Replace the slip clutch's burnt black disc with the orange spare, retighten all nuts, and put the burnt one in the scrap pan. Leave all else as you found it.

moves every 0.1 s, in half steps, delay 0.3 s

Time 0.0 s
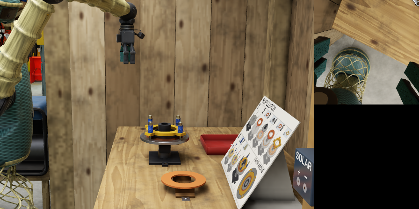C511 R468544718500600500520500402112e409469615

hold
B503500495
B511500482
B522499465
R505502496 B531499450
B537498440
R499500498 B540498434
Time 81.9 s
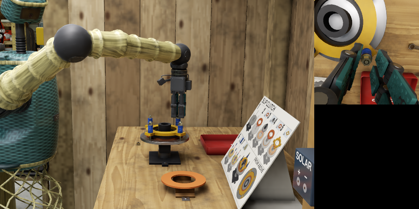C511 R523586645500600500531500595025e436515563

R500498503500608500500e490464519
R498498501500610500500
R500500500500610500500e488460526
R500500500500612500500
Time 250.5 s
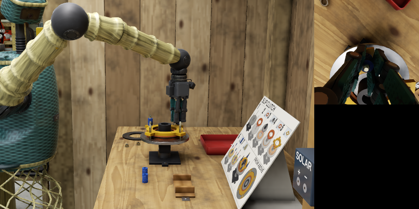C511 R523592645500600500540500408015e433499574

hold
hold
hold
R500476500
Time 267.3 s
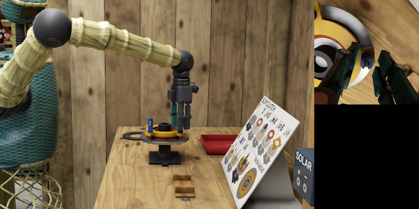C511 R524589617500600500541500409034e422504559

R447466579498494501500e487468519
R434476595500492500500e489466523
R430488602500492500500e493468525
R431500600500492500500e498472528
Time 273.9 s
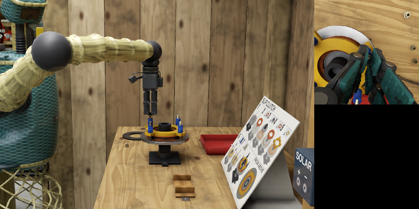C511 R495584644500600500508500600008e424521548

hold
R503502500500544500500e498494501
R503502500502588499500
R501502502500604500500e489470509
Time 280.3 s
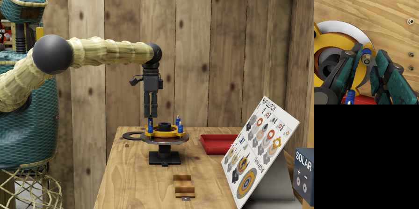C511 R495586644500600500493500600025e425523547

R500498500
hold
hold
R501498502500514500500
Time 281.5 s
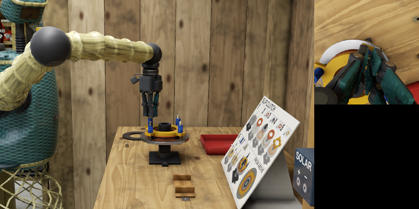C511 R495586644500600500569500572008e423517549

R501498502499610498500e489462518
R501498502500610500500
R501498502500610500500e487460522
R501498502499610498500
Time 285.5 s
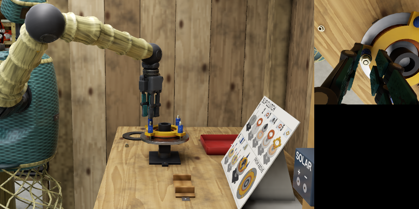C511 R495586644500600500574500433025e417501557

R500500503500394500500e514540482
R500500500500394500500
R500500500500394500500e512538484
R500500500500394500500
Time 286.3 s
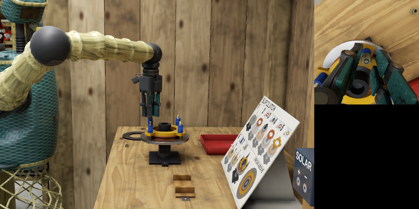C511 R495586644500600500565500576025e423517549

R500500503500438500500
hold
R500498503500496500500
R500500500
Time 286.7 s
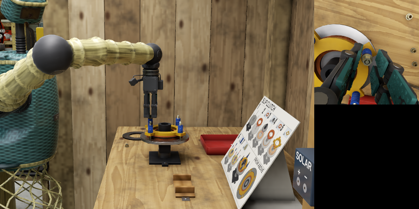C511 R495587644500600501497499600025e425523547

hold
R500500500
hold
R500500503500500500475
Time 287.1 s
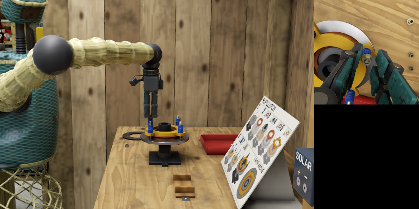C511 R495586644500600501493499600025e425524547

hold
R500500500
Re502506499
hold
hold
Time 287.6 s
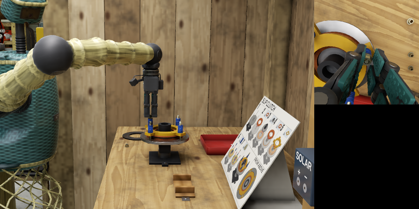C511 R495587644500600501493499600010e425524547

R501498502499524498500
R501498502499566498500e495482507
R501498502500594500500
R501498502500602500500e491470511
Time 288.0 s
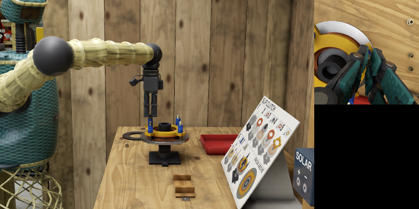C511 R495587644500600501493499600008e425524547

R501498502499606498500
R501498502499606498500e491470511
R501498502500606500500
R501498502500606500500e489466515
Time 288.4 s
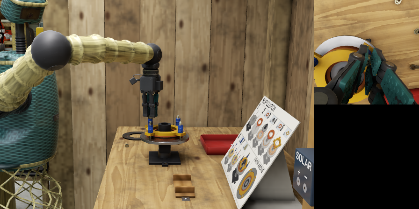C511 R495587644500600500551500586008e423520548

R501498502499608498500
R501498502500610500500e489462518
R501498502500610500500
R501498502500610500500e489460521
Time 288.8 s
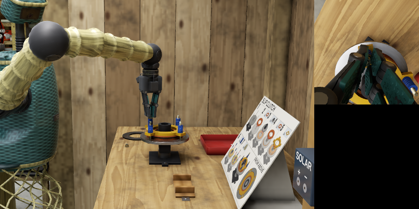C511 R495587644500600500597500525008e421513551

R501498502500608500500
R501500502500610500500e487458528
R501500502500610500500e487458530
R501500502500610500500e487454533
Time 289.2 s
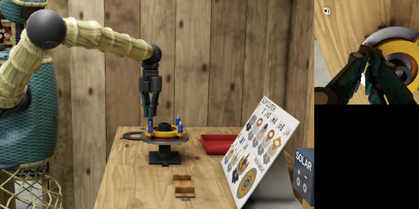C511 R495587644500600500585500447008e419504555

R501500502500614500500e485450537
R501500502498614501500e485448543
R501500502498616501500e484446549
R501500502497616500500
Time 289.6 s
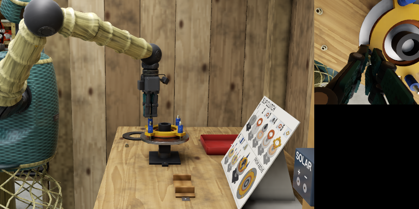C511 R495587644500600500519500402008e415495561

R501500502497614500500e482442561
R501500502497612500500
R501500502500614500500e481442570
R501500502500616500500e482442577
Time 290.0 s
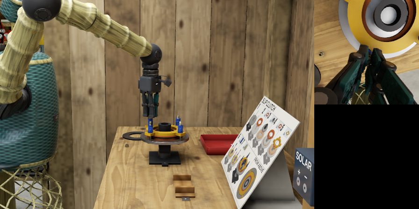C511 R495587644500600500438500422008e412483571

R501500502497614500500e483446584
R501500502497594500500
R501500502497560500500
R501500502497530500517
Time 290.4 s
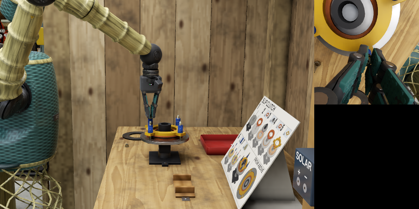C511 R495587644500600501400500495008e408471586

hold
R501500502500502500500
hold
R498500501500472500500e504512475
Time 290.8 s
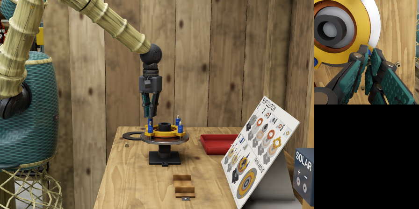C511 R495587644500600500410500544008e405465597

R498500501500426500500e512534438
R500500497500394500500e517550416
R500500497500384500500e520558413
R500500500500384500500
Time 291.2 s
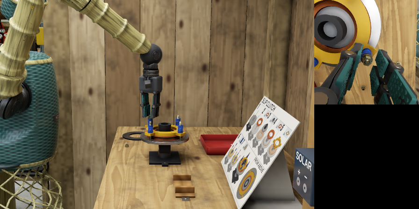C511 R495586645500600500407500538025e406465596

R500500503500384500500e521558431
R501500502500384500500e521562433
R500502500500384500500
R500500500500386500500e519556449
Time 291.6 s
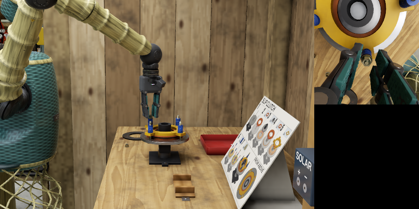C511 R495587644500600500409500458025e409477579

R498498501500388500500
R500500500500388500500e520554459
R500502500498388501500
R501500502498390501500e518550469
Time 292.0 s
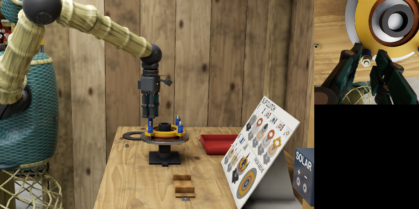C511 R495587644500600500474500404025e414489566

R500500503500388500500
R500500500501390502500e513546472
R500500500501390502500
R501500502500392500500e513540478
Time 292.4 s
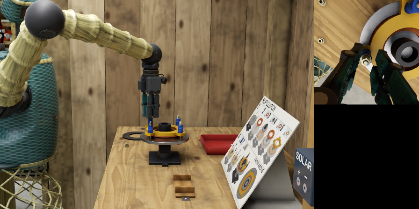C511 R495586644500600499554499416025e417500558

R498500501500394500500
R498500501500394500500e512538484
R498500501500396500500
R500502500500394500500e512536487
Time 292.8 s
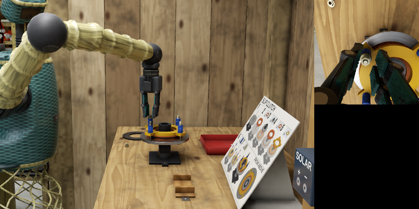C511 R496586644500600500598500482025e420509553

R501500502500394500500
R501500502500394500500e511534488
R498500501500394500500
R500500500500394500500e509532489
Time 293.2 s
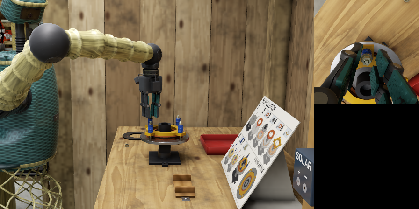C511 R495587644500600500582500557025e422516550

R500498500500406500500
R498500501500446500500
R500500503
hold
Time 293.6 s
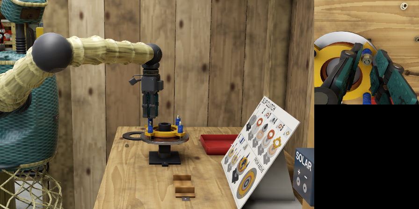C511 R495586644500600500517500598025e424523547

hold
R500500500500500500475
hold
hold
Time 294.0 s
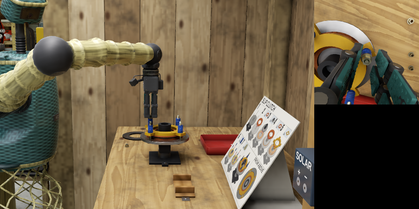C511 R495587644500600500493500600025e425524547

hold
hold
hold
R503500500500512500500e501500502
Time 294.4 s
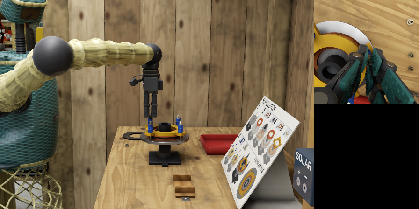C511 R495587644500600500493500600009e425524547

R501500502500552500500e498492504
R501500502500588500500
R501500502500602500500e492472509
R501500502499604498500
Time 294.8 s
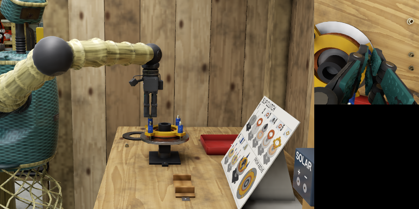C511 R495587644500600500497500600008e425524547

R501500502500606500500e491470511
R501500502500606500500
R501500502500606500500e491468514
R501500502500608500500
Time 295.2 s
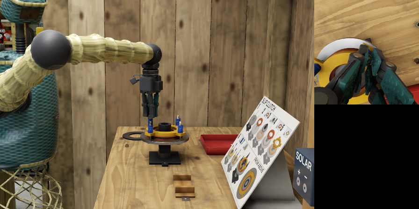C511 R495587644500600500562500579008e423519549

R501500502500610500500e490466516
R501500502500610500500
R501500502500608500500e489462521
R501500502500610500500e490462522
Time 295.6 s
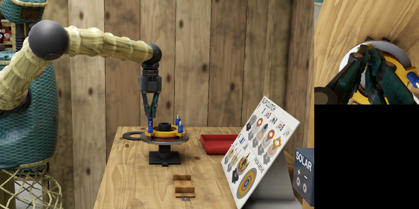C511 R495587644500600500599500512008e421512551

R501500502500610500500
R501500502500608500500e487456528
R501500502500610500500
R501500502500612500500e486452536
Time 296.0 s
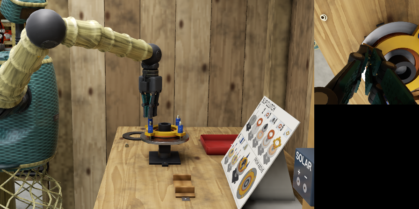C511 R495587644500600500576500435008e418504555

R501500502498614501500e486452539
R501500502498616501500e486448544
R501500502498614501500e483444550
R501500502497614500500e482444556
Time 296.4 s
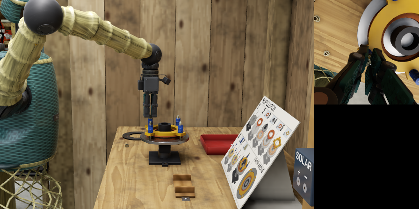C511 R495587644500600500505500400008e415494562

R501502502497616500500
R501502502499616498500e481440570
R501502502499614498500
R501502502498614501500e482442582
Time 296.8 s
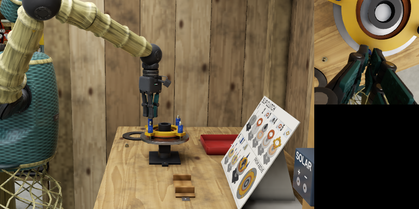C511 R495587644500600500428500431008e412483572

R501502502498604501500e485452577
R501502502497570500500
R501502502497536500517
R501502502497514500500
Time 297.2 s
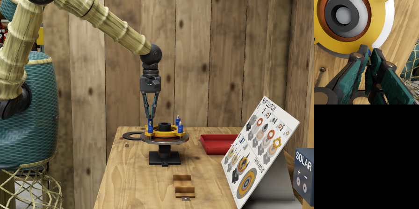C511 R495587644500600501401500510008e407470587

hold
R500500500500500500500
R498498501500486500500e501508483
R500498500500444500500
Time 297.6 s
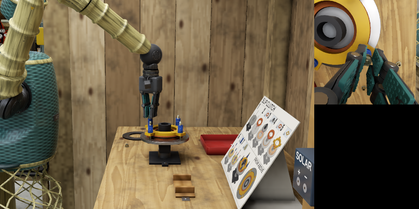C511 R495587644500600500410500544022e406465596

R500500500500406500500e516544425
R500500500500390500500
R500500500500388500500e519558422
R498500501500388500500
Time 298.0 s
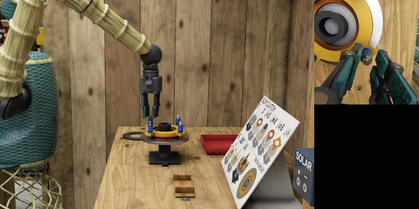C511 R495587645500600500404500527025e407468592

R500500500501388502500e520558435
R500500500501390502500e522558440
R500500500500388500500e520558447
R500502500500388500500
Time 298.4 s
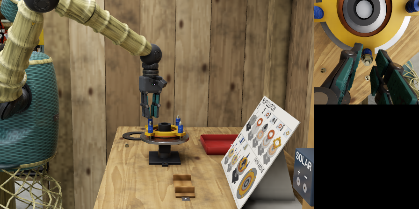C511 R495587644500600500415500447025e410479575

R498500501500388500500e518552460
R500500503500388500500
R500500500500390500500e516550467
R500500500500390500500
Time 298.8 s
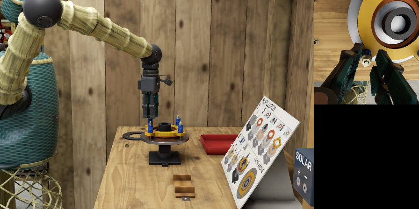C511 R495587644500600500481500402025e414491564

R500500500500392500500e514546474
R500500503500392500500
R501502502500394500500e514542480
R500500500500394500500
